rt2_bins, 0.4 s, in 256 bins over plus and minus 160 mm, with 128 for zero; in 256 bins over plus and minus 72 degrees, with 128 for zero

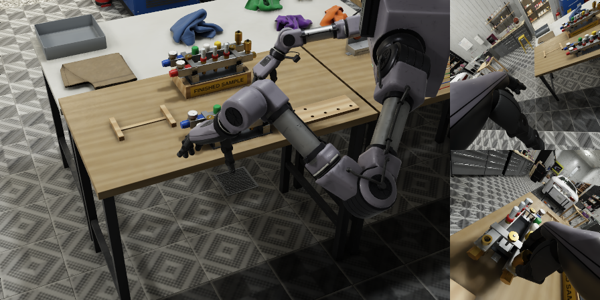R 384 -464 112, -2 0 -100, 83 56 -1, 24, tips 15 27 124, 22 65 125, 5 67 125, -12 41 58, -27 38 54. L 480 400 458, 0 0 -100, -82 57 0, 96, tips 15 12 123, 26 -105 124, 5 -106 125, -16 -106 122, -40 -102 103. Base. Camera 334 1490 1335, 8 -79 -61, -99 -10 -1

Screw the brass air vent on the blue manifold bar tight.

0 129 129 128 128 128 57 231 128 128 128 128 128 128 128 128 128 128 129 127 128 129 127 128 128 128 128 128 128 0 128 128 128 128 128 128 128 128 128 128 128 128 128 128 128 128 128 128
